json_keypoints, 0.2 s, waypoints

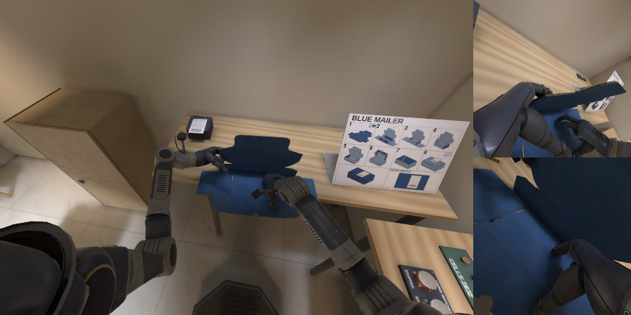R 497 -56 17, 0 0 -100, 95 31 0, 96, tips 15 -12 123, 23 106 124, 6 105 126, -10 40 66, -21 39 60. L 544 112 134, -17 -96 -20, -96 11 27, 96, tips 15 12 123, 24 -105 124, 5 -100 126, -10 -40 66, -21 -39 60. Base. Camera 108 14 666, 65 11 -75, 16 -99 0
{"right": {"points": [496.7, -55.9, 137.4, 441.5, -73.6, 17.4, 551.9, -38.0, 17.4], "thumb": [15.4, -12.2, 123.0], "index": [23.4, 105.6, 124.3], "middle": [6.4, 105.3, 125.7], "ring": [-10.1, 40.0, 65.9], "little": [-21.1, 38.7, 59.7]}, "left": {"points": [564.2, 227.9, 158.1, 488.8, 118.3, 149.4, 599.7, 105.8, 117.9], "thumb": [15.1, 12.2, 123.0], "index": [23.7, -104.8, 124.2], "middle": [4.9, -99.6, 126.0], "ring": [-10.1, -40.0, 65.7], "little": [-21.3, -39.3, 59.9]}, "base": [0.0, 0.0, 0.000]}

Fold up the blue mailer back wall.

{"right": {"points": [499.3, -57.7, 128.9, 439.3, -76.5, 11.4, 549.8, -41.7, 6.6], "thumb": [14.8, -12.8, 122.6], "index": [23.4, 105.8, 124.5], "middle": [4.4, 100.8, 126.7], "ring": [-10.5, 41.0, 66.5], "little": [-20.7, 38.7, 59.5]}, "left": {"points": [589.7, 225.7, 159.6, 519.0, 112.8, 157.5, 626.1, 106.2, 113.3], "thumb": [15.0, 12.0, 123.1], "index": [23.9, -105.6, 123.9], "middle": [4.9, -103.2, 126.0], "ring": [-10.1, -40.0, 66.7], "little": [-20.5, -38.7, 60.3]}}
